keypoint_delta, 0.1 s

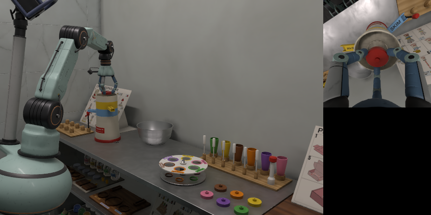R -314 280 1781, 0 100 0, 20 0 98, 50, tips 0 -33 146, 29 17 146, -30 17 146. Base. Camera 567, 0 20 98, 100 -1 0

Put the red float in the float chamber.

R500519500503500515497500485t500508498i490494497m510495497
